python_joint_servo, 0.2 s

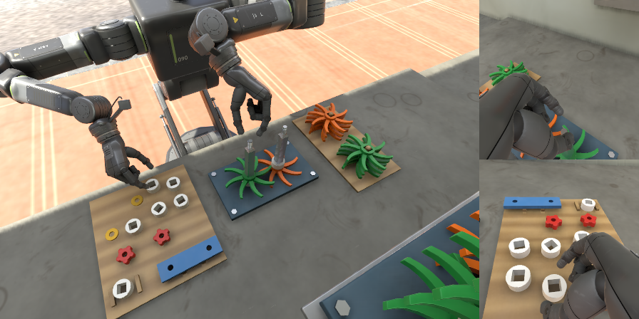R joints 112 89 -111 135 -133 50 -82, 450 -295 54, 22 45 -87, 90 -44 0, 33, tips 16 14 124, 16 80 125, 7 44 74, -10 40 66, -21 39 60. L joints 119 8 -89 90 63 -103 141, 575 -30 229, 41 -29 -87, -57 -82 0, 15, tips 15 -26 124, 15 -68 125, 6 -44 74, -10 -40 66, -21 -40 59. Torso joints 174. Base. Camera 905 -223 626, -54 26 -80, 46 89 -1
right.servo_j([1.952, 1.557, -1.939, 2.362, -2.322, 0.875, -1.432])
right.gripper.move(0.033)
right.move_thumb(0.016, 0.014, 0.124)
right.move_index(0.016, 0.080, 0.125)
right.move_middle(0.007, 0.044, 0.074)
right.move_ring(-0.010, 0.040, 0.066)
right.move_little(-0.021, 0.039, 0.060)
left.servo_j([2.082, 0.134, -1.547, 1.573, 1.101, -1.800, 2.469])
left.gripper.move(0.015)
left.move_thumb(0.015, -0.026, 0.124)
left.move_index(0.015, -0.068, 0.125)
left.move_middle(0.006, -0.044, 0.074)
left.move_ring(-0.010, -0.040, 0.066)
left.move_little(-0.021, -0.040, 0.059)
torso.move(0.174)
base.move(0.000, 0.000, 0.000)

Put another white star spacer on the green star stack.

right.servo_j([1.917, 1.538, -1.957, 2.329, -2.361, 0.827, -1.422])
right.move_middle(0.007, 0.044, 0.073)
right.move_ring(-0.010, 0.041, 0.065)
left.servo_j([2.078, 0.206, -1.539, 1.647, 1.099, -1.807, 2.468])
left.gripper.move(0.025)
left.move_thumb(0.015, -0.017, 0.124)
left.move_index(0.015, -0.076, 0.125)
